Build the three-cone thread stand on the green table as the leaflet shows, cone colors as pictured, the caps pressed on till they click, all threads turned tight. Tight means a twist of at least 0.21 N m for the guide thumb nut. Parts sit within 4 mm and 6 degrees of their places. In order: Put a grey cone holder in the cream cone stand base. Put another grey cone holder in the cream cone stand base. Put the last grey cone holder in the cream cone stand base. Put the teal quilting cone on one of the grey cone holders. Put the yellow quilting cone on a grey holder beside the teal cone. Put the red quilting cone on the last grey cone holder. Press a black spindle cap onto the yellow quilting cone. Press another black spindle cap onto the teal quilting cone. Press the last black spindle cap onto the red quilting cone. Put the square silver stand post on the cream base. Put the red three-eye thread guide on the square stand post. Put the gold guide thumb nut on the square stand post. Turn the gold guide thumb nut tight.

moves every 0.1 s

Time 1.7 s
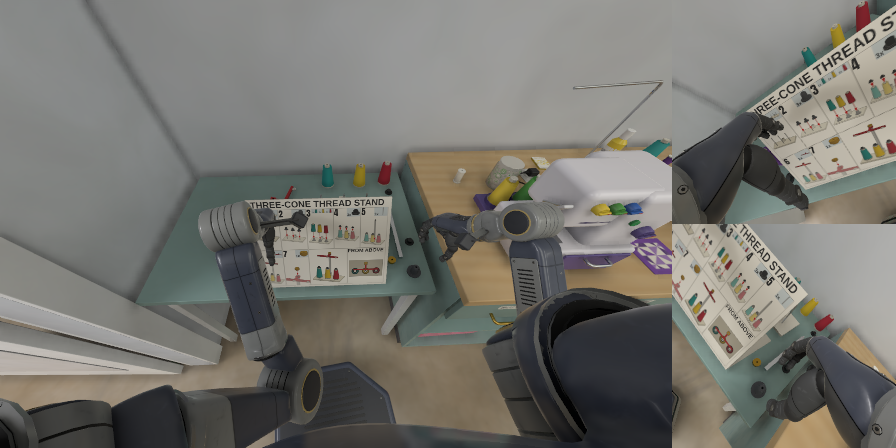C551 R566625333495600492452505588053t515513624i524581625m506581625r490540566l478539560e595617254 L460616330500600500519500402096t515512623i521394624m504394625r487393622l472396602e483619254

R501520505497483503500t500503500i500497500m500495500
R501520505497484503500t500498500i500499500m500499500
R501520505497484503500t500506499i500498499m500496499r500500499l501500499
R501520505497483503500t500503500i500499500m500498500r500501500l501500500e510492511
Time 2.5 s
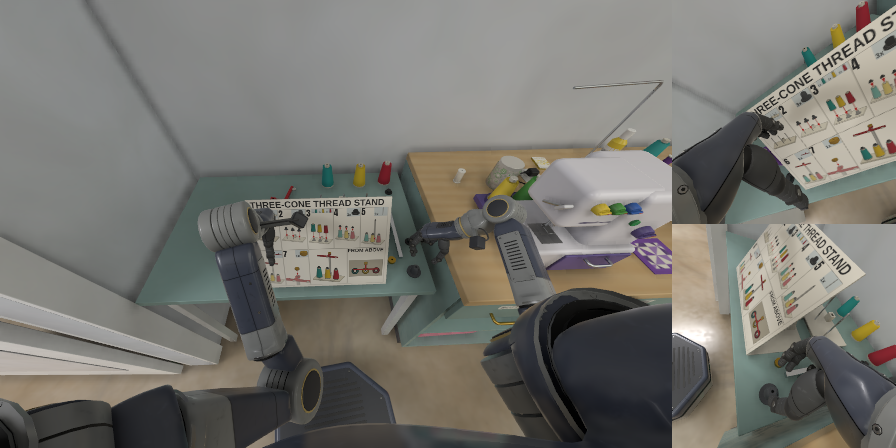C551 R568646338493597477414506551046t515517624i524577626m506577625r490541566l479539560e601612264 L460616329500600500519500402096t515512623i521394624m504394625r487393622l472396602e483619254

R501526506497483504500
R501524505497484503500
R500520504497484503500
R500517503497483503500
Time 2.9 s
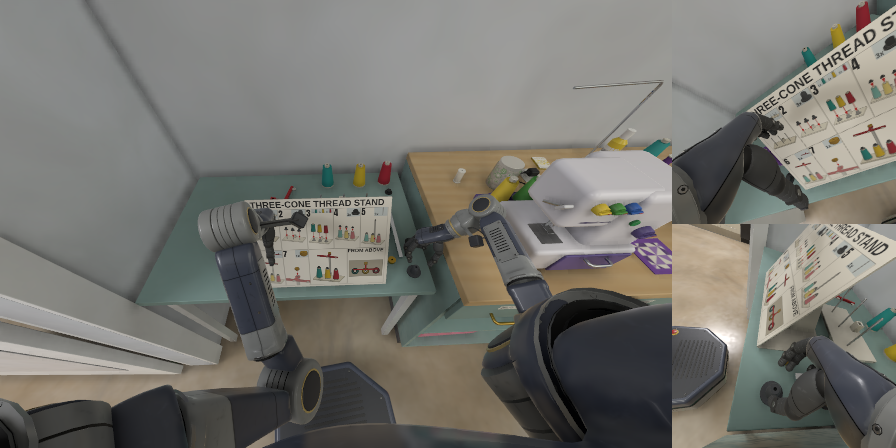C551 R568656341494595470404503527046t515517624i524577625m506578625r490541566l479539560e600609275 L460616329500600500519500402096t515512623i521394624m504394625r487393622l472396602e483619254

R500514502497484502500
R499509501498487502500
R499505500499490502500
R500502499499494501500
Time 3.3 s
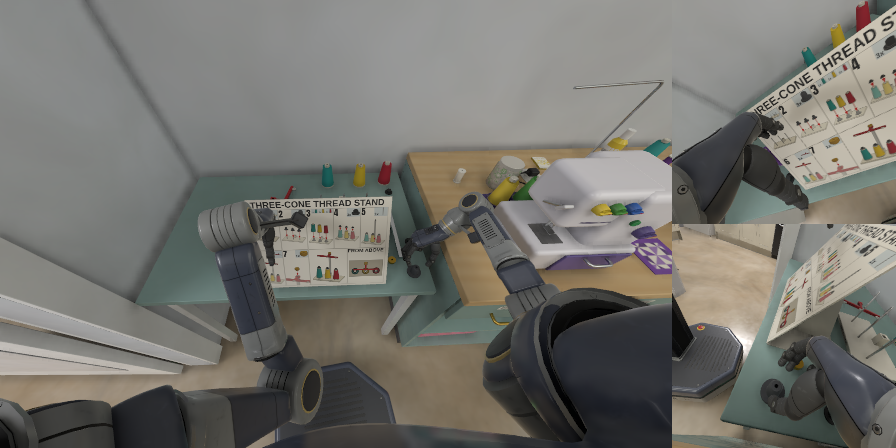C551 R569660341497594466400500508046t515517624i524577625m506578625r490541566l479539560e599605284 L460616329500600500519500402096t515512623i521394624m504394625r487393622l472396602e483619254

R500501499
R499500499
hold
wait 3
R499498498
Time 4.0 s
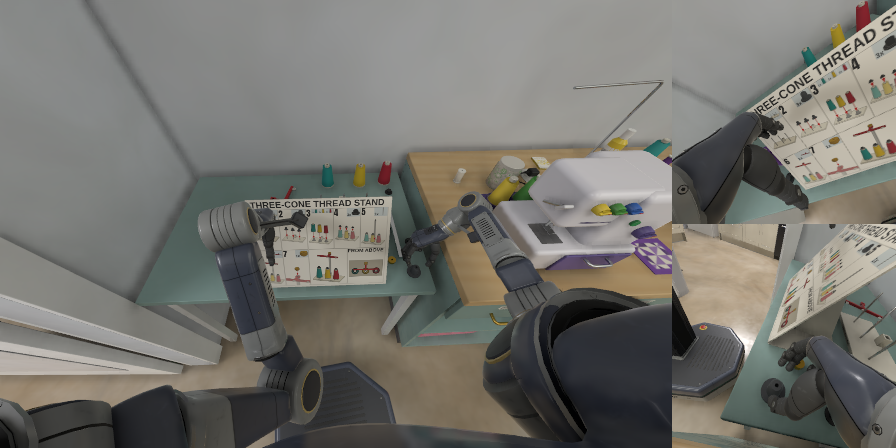C551 R569661341498594466400500508046t515517624i524577625m506578625r490541566l479539560e599605285 L460616329500600500519500402096t515512623i521394624m504394625r487393622l472396602e483619254

hold
R499499498
hold
hold
R499505499t500505500i500495500m500495500e501497503
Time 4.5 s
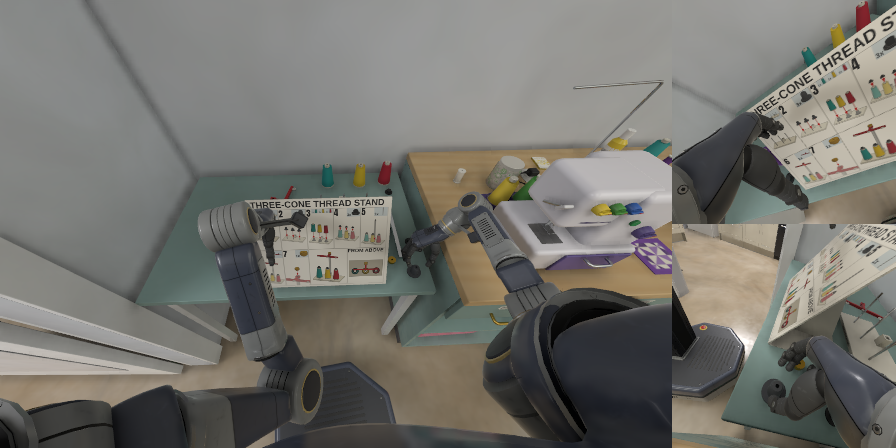C551 R569660341498594466400500508046t515517624i524577625m506578625r490541566l479539560e599605285 L460616329500600500519500402096t515512623i521394624m504394625r487393622l472396602e483619254

R499511499
R500513499t500505500i500495500m500495500
R500513499t500504500i500495500m500495500
R500512499t500504500i500495500m500495500
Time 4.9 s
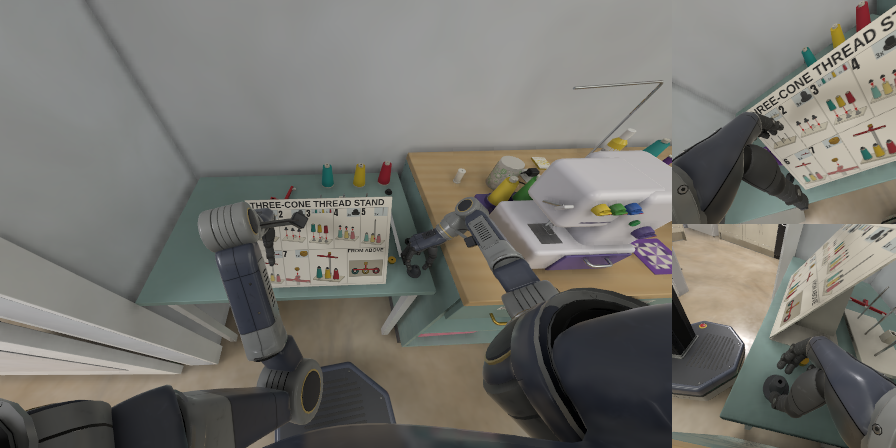C551 R569666341498594466400500508034t515522624i524571625m506571625r490541566l479539560e598605285 L460616329500600500519500402096t515512623i521394624m504394625r487393622l472396602e483619254

R499510499t500504500i500495500m500495500
R499505499t500504500i500495500m500495500
Rt500504500i500495500m500495500
Rt500504500i500495500m500495500
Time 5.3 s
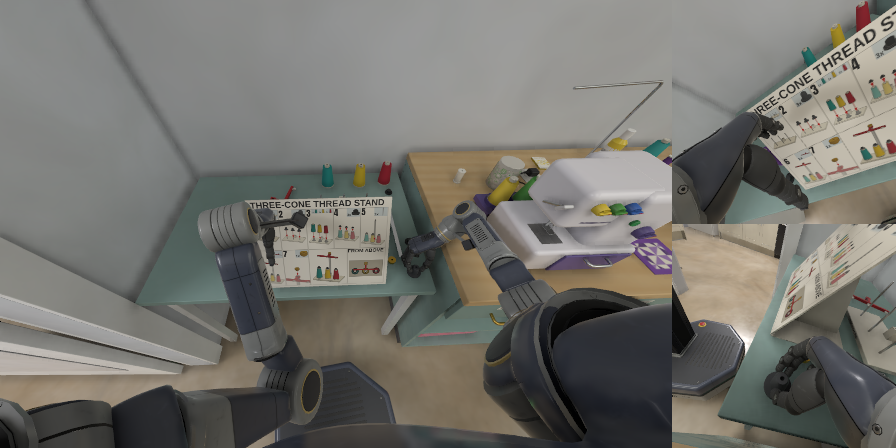C551 R569669341498594466400500508022t515527624i524564626m506565625r490541566l479539560e597606286 L460616329500600500519500402096t515512623i521394624m504394625r487393622l472396602e483619254

Rt500504500i500495500m500495500
Rt499500500i500494500m501500500
Rt500505499i500498499m500498499
Rt501512497i499497498m500495498r500500497l500500498
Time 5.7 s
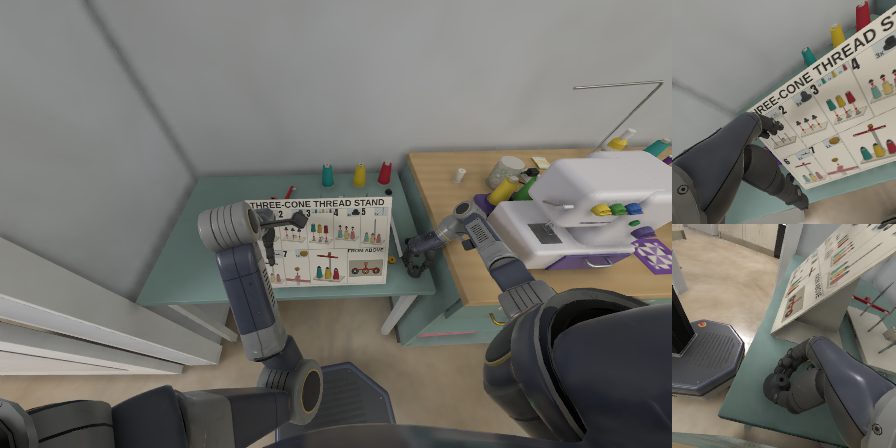C551 R569669341498594466400500508020t515527625i524560626m506563626r490541566l479539560e597606286 L460616329500600500519500402096t515512623i521394624m504394625r487393622l472396602e483619254

Rt501513496i499497498
Ri499495499m500495498r500500497l500500497
Rt501511497i499494498m500493497r500500497
Rl501500498
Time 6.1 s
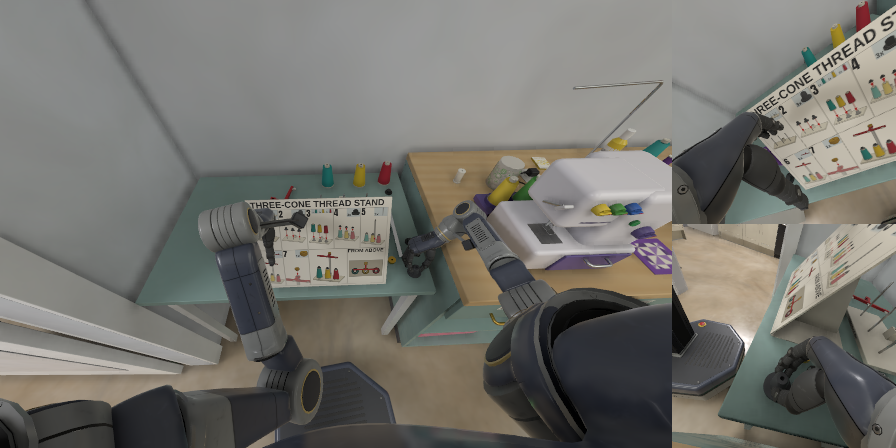C551 R569669341498594466400500508018t516529624i524561625m506563625r490541562l479539557e597606286 L460616329500600500519500402096t515512623i521394624m504394625r487393622l472396602e483619254

Rt501512497i499494498r500500497l501501498
R499498499l501501498 L498500498t500496501i500504501m500504500r500504500l500503502
R499489499t501513497r500500497l500500498 L489503495500496500500t500489501i500512501m500512500r500512500l500509505
R499479500500501500500l500500498 L478506492500492500500t500489501i500513501m500512500r500512500
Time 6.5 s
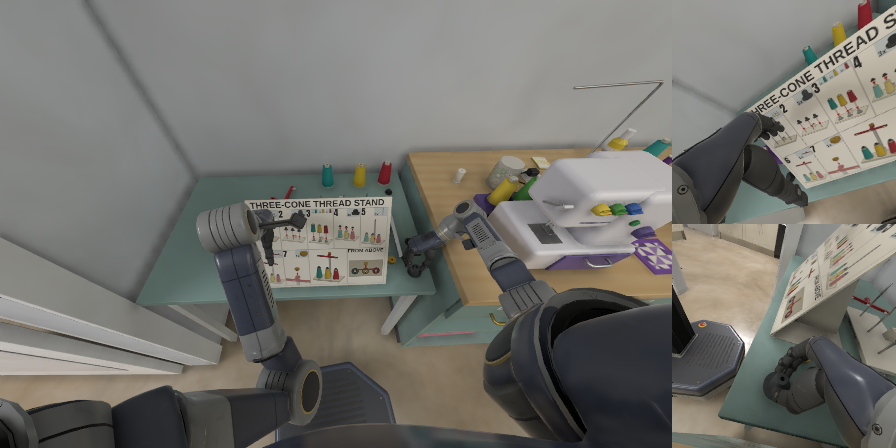C551 R568667341498594466400500508018t516529624i524561625m507562625r491541559l479540554e597606285 L458617328500600500521500402092t515507624i521401626m504399625r488399622l472400604e482620253

R498468506500504500500i499494498m499493497r499501498l500500498 L467510489500489500500t500488500i500511500m500512500r500512500l501509504
R497461513500507500500t501514496r499501498l500501498 L459514487500486500500t500488500i500511500m500512500r500512500l501510503
R497457517500507500500i499493498e508485510 L455515485501485500500t500488500i500511500m500512500r500512500l500511502
R496455519500506500500m500492497r500501499l500501499 L454516485500485500500t500496500i500501500m500501500r500506500l500506501
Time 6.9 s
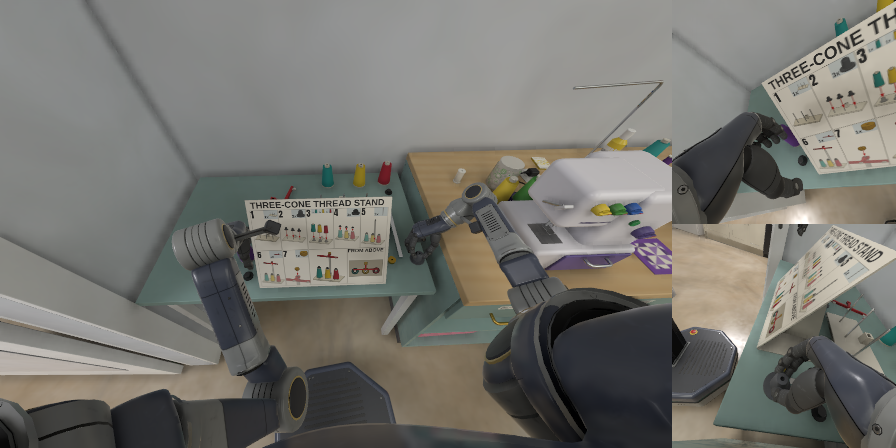C551 R568651346495594466401500516017t516529624i524561625m506562625r490541557l479541552e600602287 L441622323500600500540500409060t515491624i521417626m504416625r488415622l473414609e475624249

R496454519500506500500t501515496r500502499 L454516485500484500500t500486499i500506499m500503499r500505500l500504500e488506492
R496455519500506500500i498493498 L455516485500485500500t500497500i500503500m500504500
R496457520500506500500 L455516485500487500500t500499500r500502500
R496460519500506501500 L455517485500487500500t500494499i500505500m500502500
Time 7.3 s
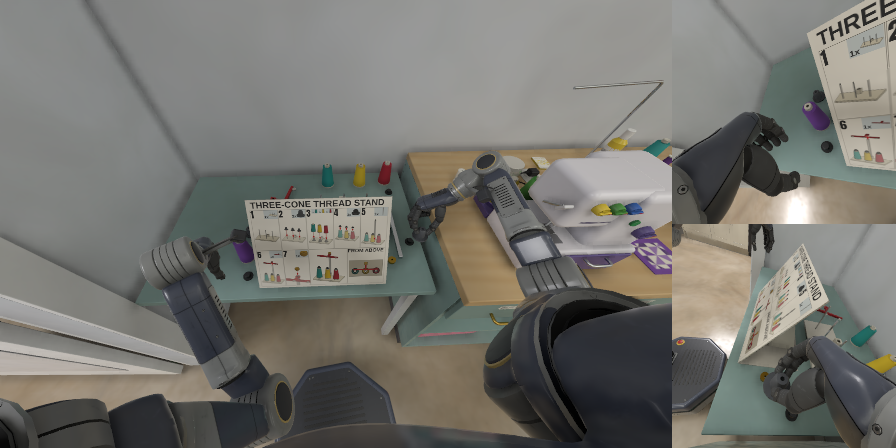C551 R566632356492594467403500525017t516529624i524561625m506562625r490543556l478542551e602594294 L421629316500600500560500420050t515485624i521420626m504420625r488420622l473418609e469627246

R497473514500506500500 L460518486500486500500t500501500i500501500m500501500
R497488509500506500500 L467518488500486501500i500499500
R499496504 L479514493501488501500
L491509496501492501500e500500496
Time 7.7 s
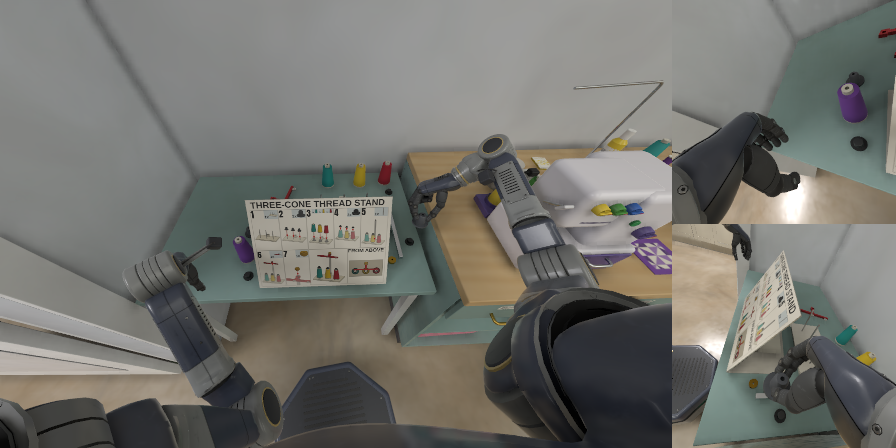C551 R565624361489594467405500532017t516529624i524561625m506562625r490543556l478542551e602590297 L407637312500600500575500434049t515485624i521421626m504421625r488420622l473418609e465628242

R500499499e502497500 L497505498500496500500e503499499
hold
hold
hold
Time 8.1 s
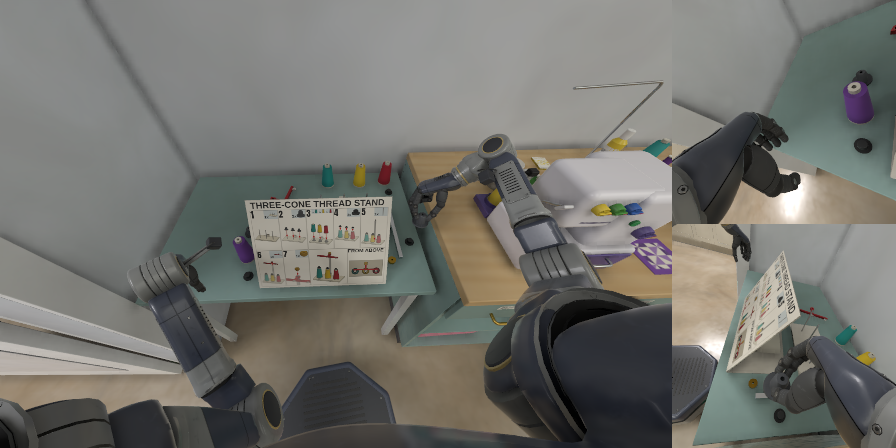C551 R565624361489594468405500532017t516529624i524561625m506562625r490543556l478542551e602590297 L407638311500600500577500437050t515485624i521421626m504421625r488420622l473418609e465628241

hold
hold
L499500497
L499500497500499500500
hold
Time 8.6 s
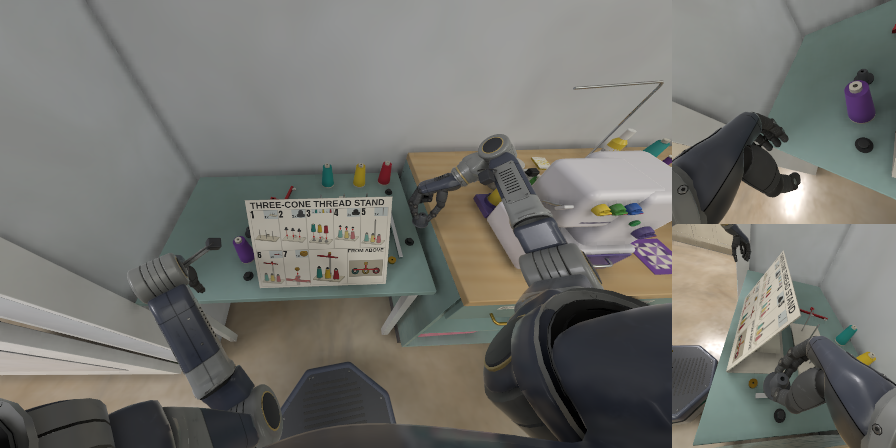C551 R565624361489594467405500532017t516529624i524561625m506562625r490543556l478542551e602590297 L406638311500600500578500437050t515485624i521421626m504421625r488420622l473418609e465629241

hold
hold
B502500501
B509499504
B519498509
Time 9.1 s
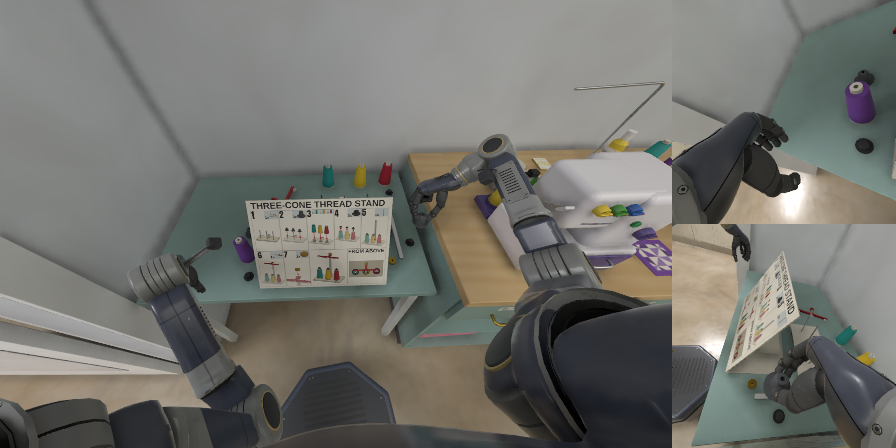C551 R565624361489594468405500532017t516529624i524561625m506562625r490543556l478542551e602590298 L406638311500600501578500437050t515485624i521421626m504421625r488420622l473418609e465629242

B528497514
B536497518
B543496521
L499500500 B549496524
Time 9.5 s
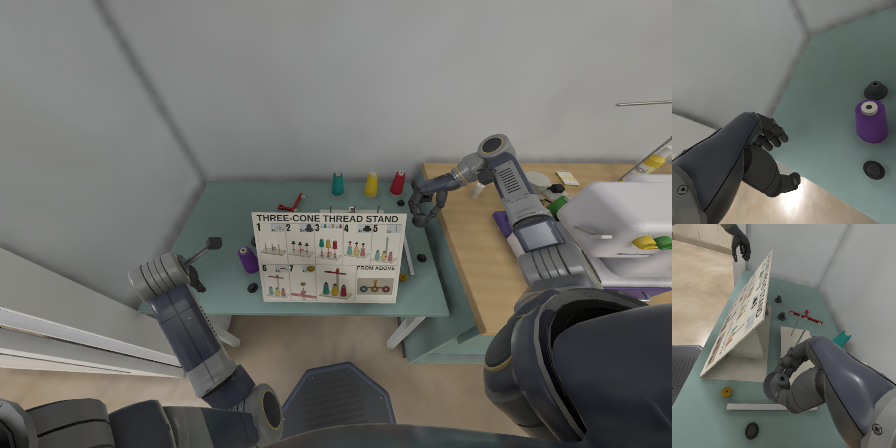C551 R565624361489594468405500532017t516529624i524561625m506562625r490543556l478542551e602590298 L406638311500600500578500437050t515485624i521421626m504421625r488420622l473418609e465628241

Rt500516495 B552496526
B553496526
B553496526
B551496525
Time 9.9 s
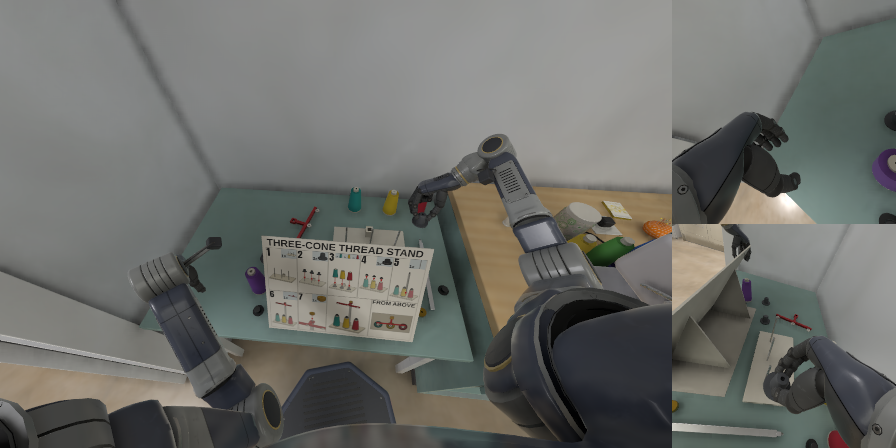C551 R565624361489594467405500532017t515530624i524561625m506563625r490543556l478542551e602590297 L407638311500600500578500437050t515485624i521421626m504421625r488420622l473418609e465628241

B547496523
B542496520
B535497517
B527498513
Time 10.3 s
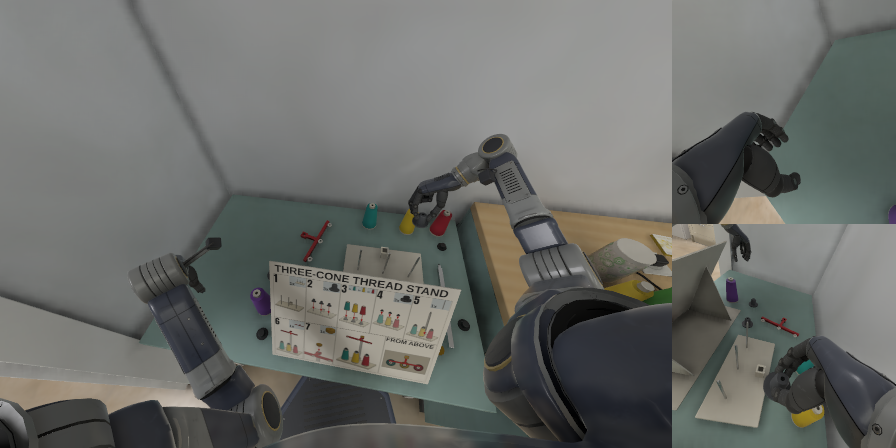C551 R565624360489594467405500532017t515530624i524561625m506563625r490543556l478542551e602590296 L407638310500600500578500437050t515485624i521421626m504421625r488420622l473418609e465628240

B517498509
B508499504
hold
hold
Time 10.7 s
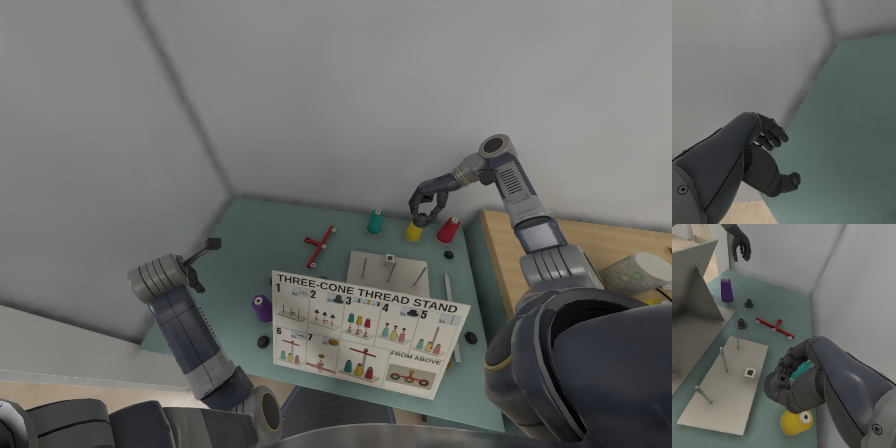C551 R565624360489594467405500532017t515530624i524561625m506563625r490543556l478542551e602590296 L407638310500600500578500437050t515485624i521421626m504421625r488420622l473418609e465629240

hold
hold
R499490500
R499481495
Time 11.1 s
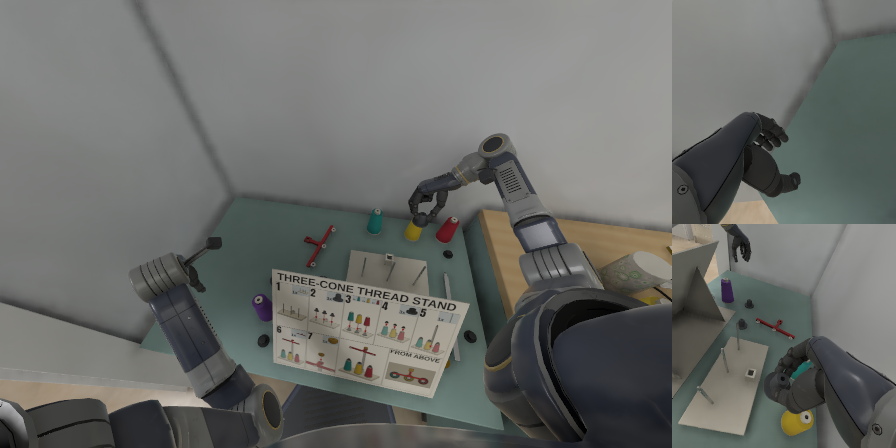C551 R565623361489594467405500532017t515530624i524561625m506563625r490543556l478542551e602589297 L407638311500600500578500437050t515485624i521421626m504421625r488420622l473418609e465628241

R499487477
R499499459
R499508450e509525459
R499512450e507523457
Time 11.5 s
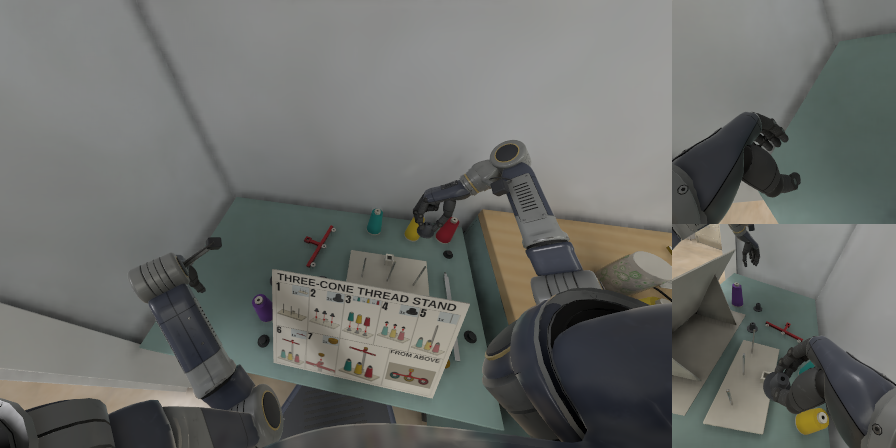C551 R565621346489594468405500532017t515530624i524561625m506563625r490543556l478542551e606597285 L407638311500600500578500437050t515485624i521421626m504421625r488420622l473418609e465629241

R498514452e507517457
R497515457499500500500e504514460
R498516472e498512473
R499517487e496509486
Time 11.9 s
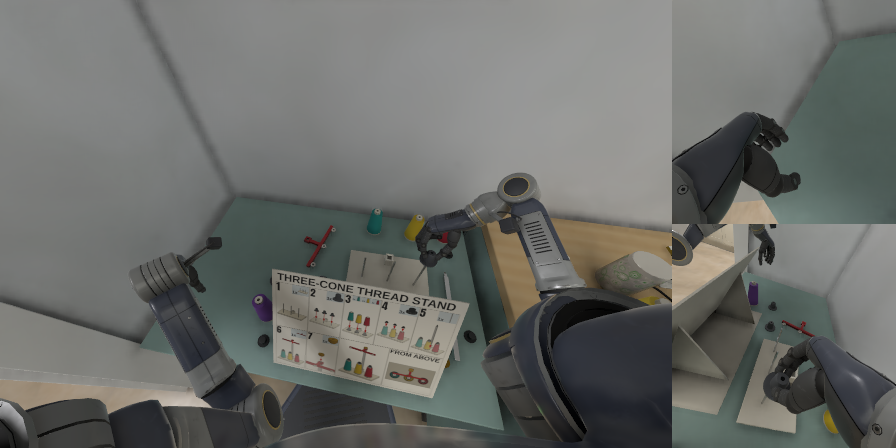C551 R565628329489594468406500533017t515530624i524561625m506563625r490543556l478542551e608604268 L407638311500600500578500437050t515485624i521421626m504421625r488420622l473418609e465628241

R499511495
hold
hold
Rt502515496
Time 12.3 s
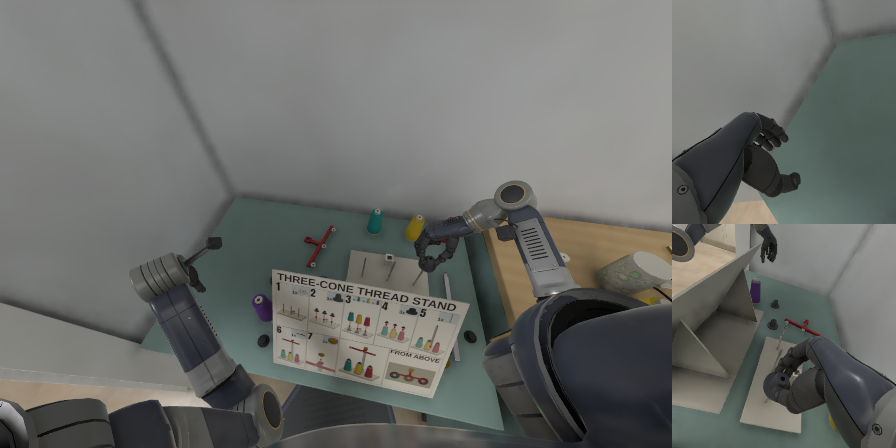C551 R565631328489594467405500533017t515530624i524561625m506563625r490543556l478542551e607605266 L407638311500600500578500437050t515485624i521421626m504421625r488420622l473418609e465628241

hold
R499501498503500500500
R498503497505500500500
R499505497504500500500
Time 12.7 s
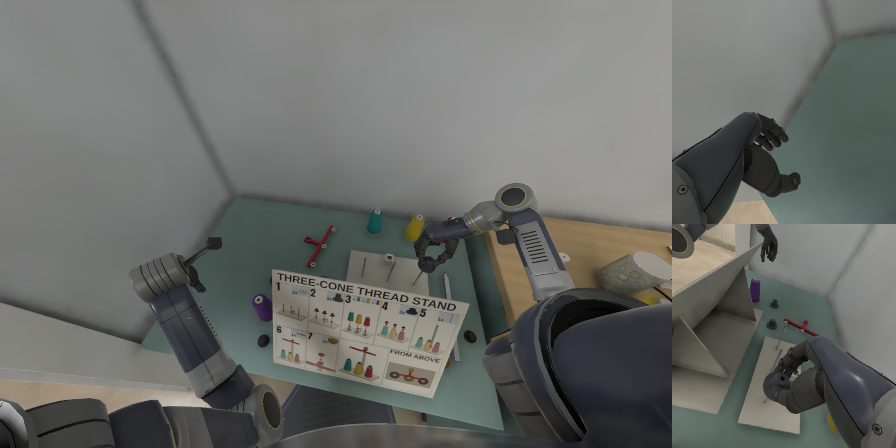C551 R565632327489595471405499533017t516530624i524561625m506562625r490543556l478542551e607606264 L407638311500600500578500437050t515485624i521421626m504421625r488420622l473418609e465628241

R499507498
R499508499
R500510499
R500517499
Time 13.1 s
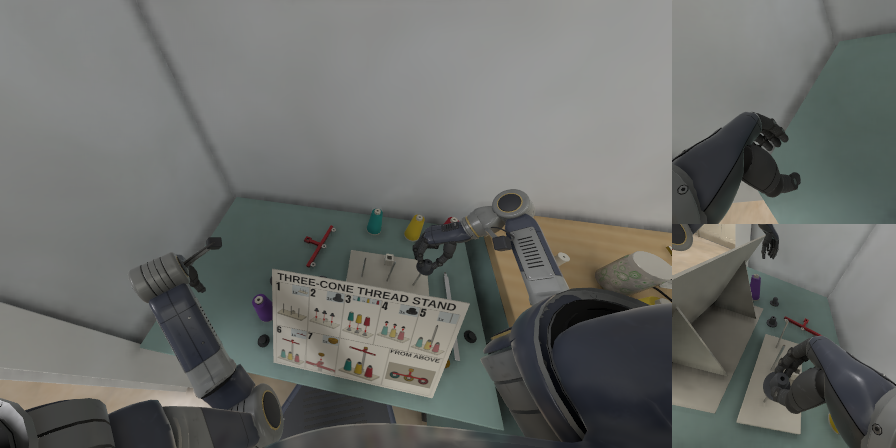C551 R565636327489595472405498532017t516530624i524561625m506562625r490543556l478542551e605608263 L407638311500600500578500437050t515485624i521421626m504421625r488420622l473418609e465628241

R499524499
R499530499
R499534499e493508495
R500535499e493507496
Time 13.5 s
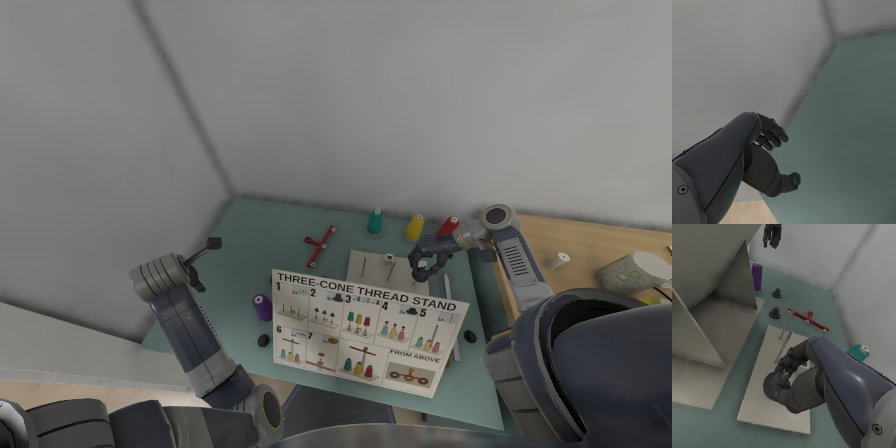C551 R565649327489595472405498533017t516530624i524561625m506562625r490543556l478542551e602612261 L407638311500600500578500437050t515485624i521421626m504421625r488420622l473418609e465628241

R500534499e492507497
R500529499
R499522499
R499515499
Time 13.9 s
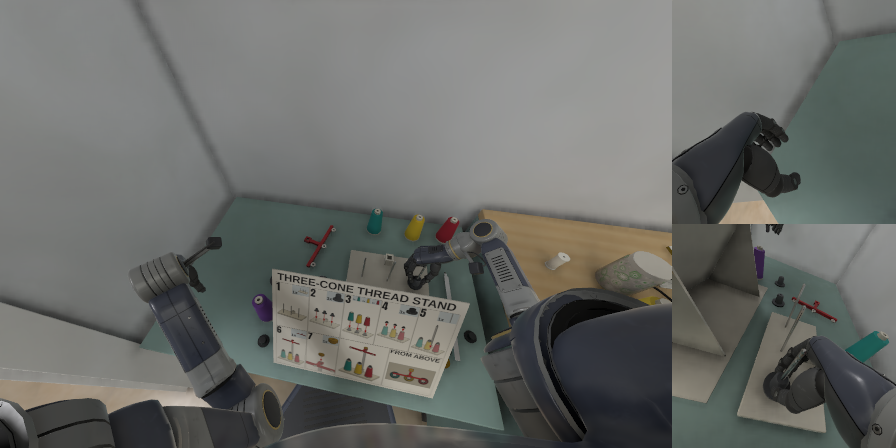C551 R565663327489595472405498533017t516530624i524561625m506562625r490543556l478542551e599614260 L407638311500600500578500437050t515485624i521421626m504421625r488420622l473418609e465628241

R499510499
R500505499
hold
Rt500515496
hold
R500499499
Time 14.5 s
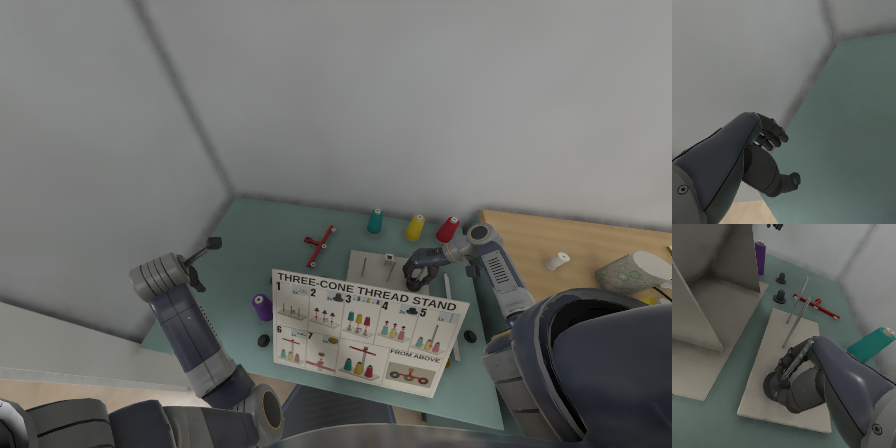C551 R565665327489595472405498532017t516530624i524561625m506562625r490543556l478542551e598615260 L407638311500600500578500437050t515485624i521421626m504421625r488420622l473418609e465628241

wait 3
Rt500513496i499493498m500493497
R500500499t500506499i500497499m500497499
Rt500499500i500501500m500501500
Rt500498500i500502500m500502500
Rt500497500i499503500m500503500
Rt500496500i500504500m500504500
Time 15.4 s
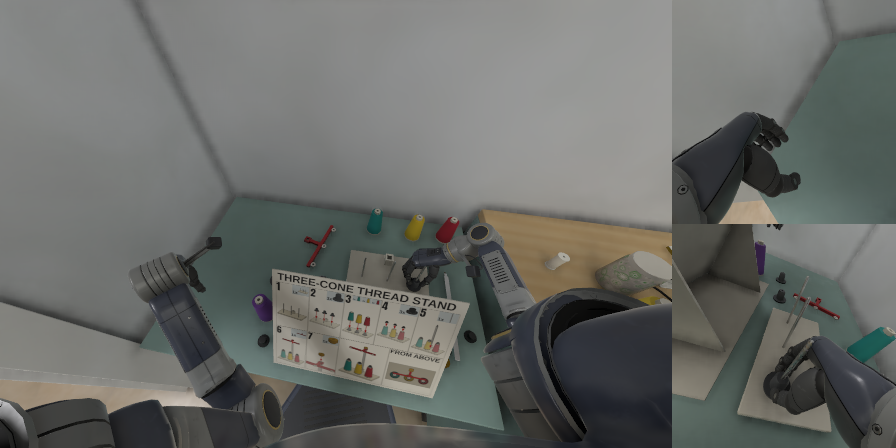C551 R565665327489595472405498532023t516527625i524564626m506566625r490543556l478542551e598615260 L407638311500600500578500437050t515485624i521421626m504421625r488420622l473418609e465628241

Rt500491500i500511500m500510500r500499504l500500502
Rt499488500i500515500m500513500l500499503
Ri500511500r500497504l501497504
Rr500499505l501498505
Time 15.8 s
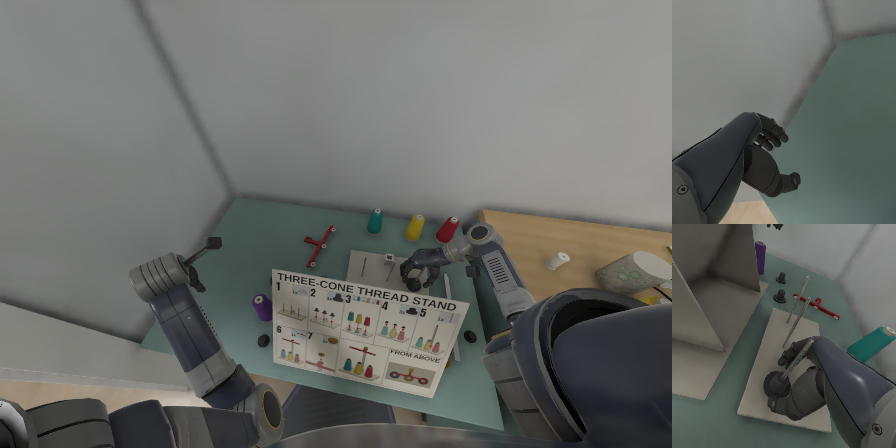C551 R565666327489595472405498533049t515515625i524579626m506579625r490540561l479539555e598615260 L407638311500600500578500437050t515485624i521421626m504421625r488420622l473418609e465628241

Rr500499505l500500503
Rr500500504l500500503
hold
hold
R499499499r500500501l500500501
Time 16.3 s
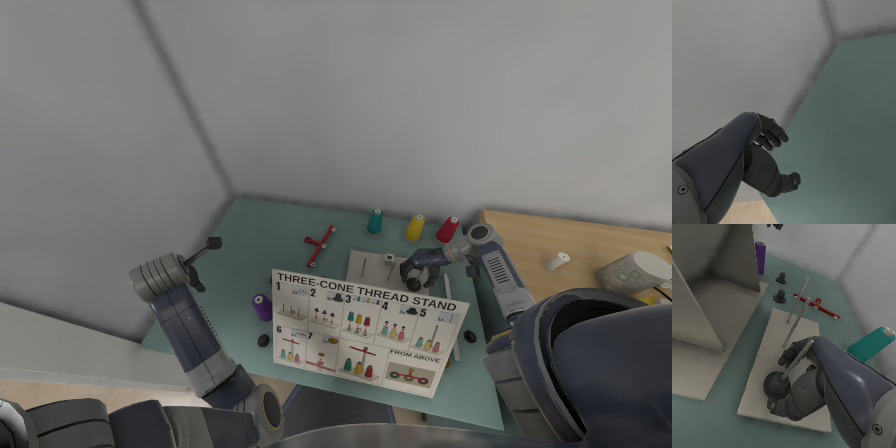C551 R565665327489595472405498533050t515514625i524579626m506579625r490540566l478539559e598615260 L407638311500600500578500437050t515485624i521421626m504421625r488420622l473418609e465628241

R500492501
R501482503
R502477505
R502476506
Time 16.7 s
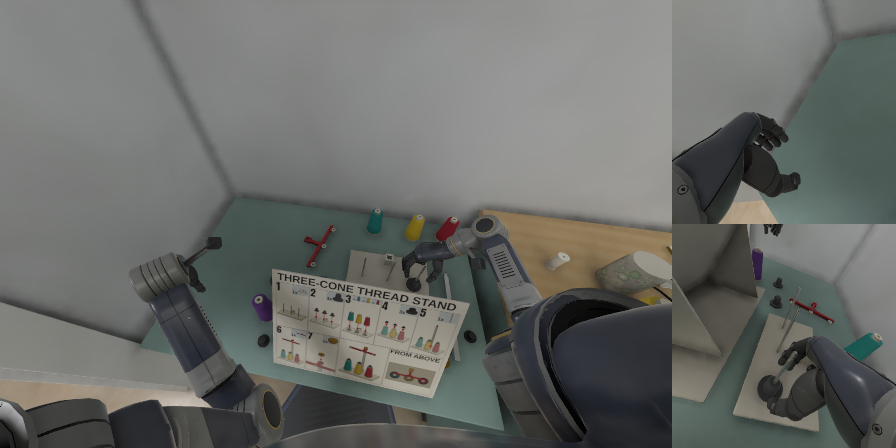C551 R566658329489595472405498532050t515514625i524579626m506579625r490540566l478539559e599613262 L407638311500600500578500437050t515485624i521421626m504421625r488420622l473418609e465628241

R500474507499501500500
R496472509498502501500
R489470516498503501500e508488519
R480469524498503501500e507485528
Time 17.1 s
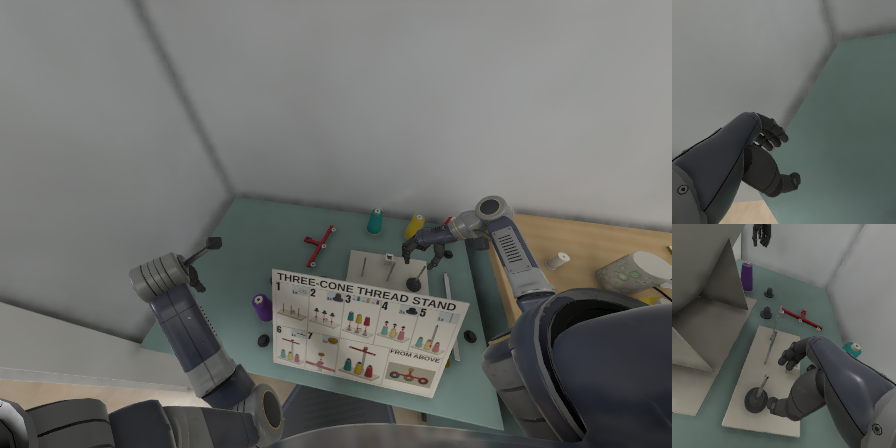C551 R562645336487595470407499536050t515514625i524579626m506579625r490540566l478539559e603609268 L407638311500600500578500437050t515485624i521421626m504421625r488420622l473418609e465629241

R476468529498503501500
R474468531498503501500
R474469531498503501500
R474469530498503501500
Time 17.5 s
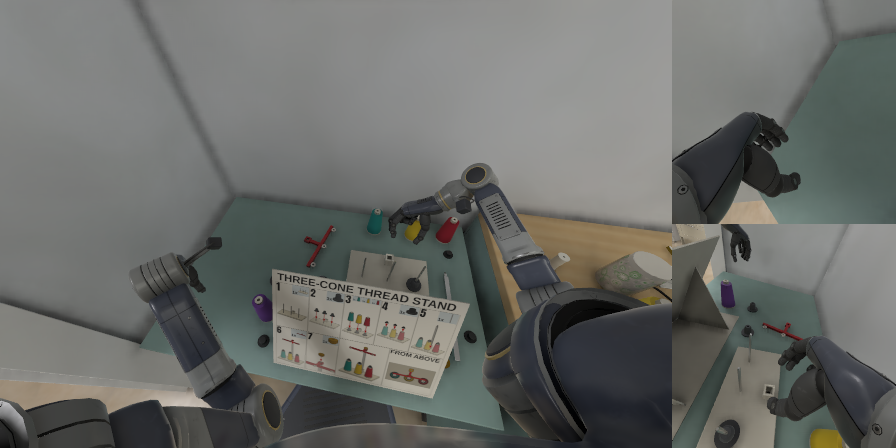C551 R551631349485593467408499540050t515514625i524579626m506579625r490540566l478539559e602602284 L407638311500600500578500437050t515485624i521421626m504421625r488420622l473418609e465628241

R475470529499503501500
R476473529499503501500e492478534
R480482524498503501500
R485492517498503501500
